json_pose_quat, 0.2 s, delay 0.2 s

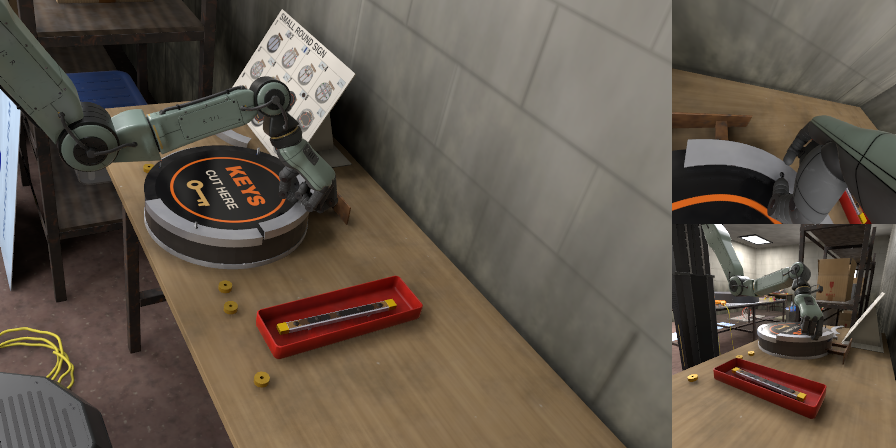R 701 -105 88, -9 8 -99, 69 -71 -12, 13, tips 22 33 130, 23 77 131, 8 54 77, -14 51 68. Base. Camera 76 -1087 908, 48 65 -59, 86 -49 16
{"arm": {"position": [0.701, -0.105, 0.088], "rotation": [0.052, -0.924, -0.377, 0.027], "gripper": 0.013, "thumb": [0.022, 0.033, 0.130], "index": [0.023, 0.077, 0.131], "middle": [0.008, 0.054, 0.077], "ring": [-0.014, 0.051, 0.068]}, "base": [0.000, 0.000, 0.000]}

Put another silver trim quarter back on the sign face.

{"arm": {"position": [0.701, -0.105, 0.077], "rotation": [0.052, -0.924, -0.377, 0.026], "gripper": 0.000, "thumb": [0.023, 0.044, 0.125], "index": [0.025, 0.066, 0.126]}}
